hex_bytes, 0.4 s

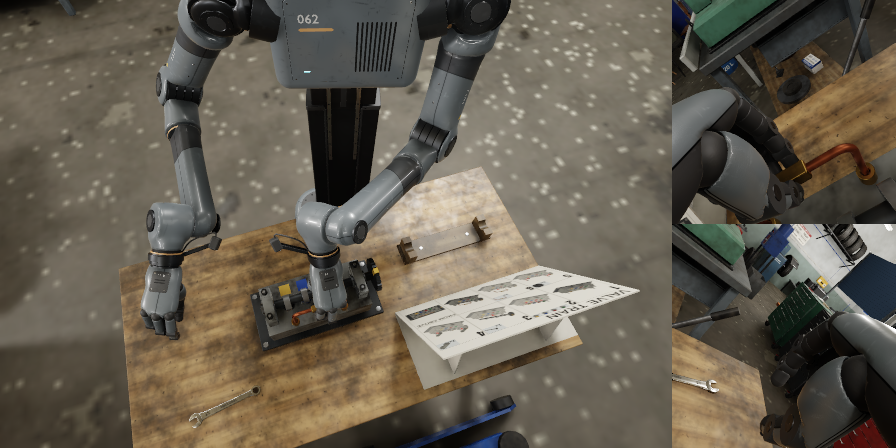R -339 825 162, -11 91 -39, -4 -40 -92, 14, tips 17 25 124, 25 68 125, 6 44 75, -13 40 67. L -39 860 209, -11 99 -7, -31 4 95, 9, tips 17 -33 123, 25 -58 125, 6 -59 125, -13 -42 57. Base. Camera 1819, 0 90 43, 100 0 0

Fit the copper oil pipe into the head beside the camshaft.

800800800800800800DA08008008008008008008008008008008008007F480288E800800800FFF8167F680380080080080080E7F77FE7F07F4800800800
